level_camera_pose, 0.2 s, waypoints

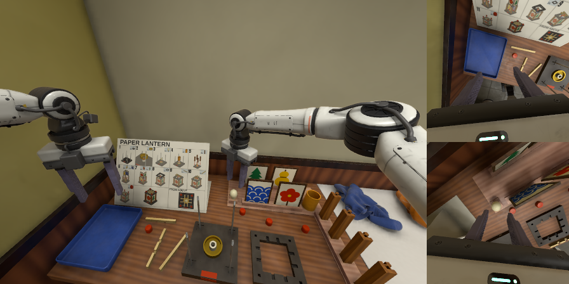R 89 445 459, 0 100 -1, 68 -1 -73, 49. L -319 347 308, 0 100 0, 96 0 27, 80. Base. Camera 1373, 0 50 87, 100 0 0
R522611365500600499568499427049 L420587327500600500596500527080 B500500500

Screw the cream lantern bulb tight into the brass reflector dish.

R522619367500600500567500426049
